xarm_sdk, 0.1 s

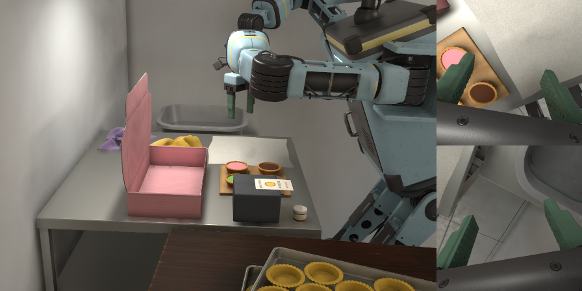R 405 -325 175, 0 0 -100, 66 -75 0, 76. L 439 -2 157, 0 0 -100, -67 -74 0, 76. Base. Camera 501 1438 580, 0 -94 -35, -100 -1 3
right.set_servo_cartesian([405.1, -325.2, 174.8, 179.9, 0.1, 41.0])
right.set_gripper_position(587)
left.set_servo_cartesian([439.0, -2.3, 157.3, 179.9, 0.1, -42.3])
left.set_gripper_position(587)
base.move(0.0, 0.0, 0.0)

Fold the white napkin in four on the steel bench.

right.set_servo_cartesian([402.5, -299.1, 151.8, 179.7, -0.3, 50.5])
right.set_gripper_position(556)
left.set_servo_cartesian([432.2, 0.1, 137.3, 179.9, 0.1, -51.8])
left.set_gripper_position(556)
base.move(-0.2, 0.1, 0.0)
